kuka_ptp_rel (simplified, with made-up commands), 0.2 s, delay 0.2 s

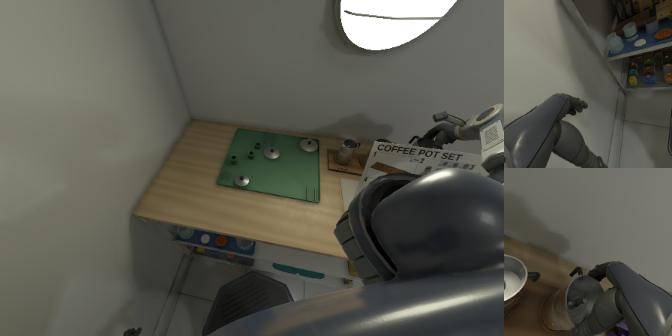R joints 97 83 -88 33 94 -49 -15, 259 -842 952, 0 0 -100, 62 -79 0, 80, tips 14 -6 124, 24 89 126, 6 89 127, -10 43 56, -22 42 51. L joints -35 -54 21 76 14 9 19, 140 363 601, 0 0 -100, -100 -10 0, 96, tips 15 12 123, 21 -106 124, 4 -106 125, -13 -107 122, -28 -104 102. Torso joints 602. Base. Camera 98 -32 1455, 55 -25 -80, -41 -91 0

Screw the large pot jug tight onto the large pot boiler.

R: PTP_REL {A1 -1.65, A2 1.88, A3 -4.67, A4 2.42, A5 -8.31, A6 -2.18, A7 22.34}
R: GRIP(64.9)
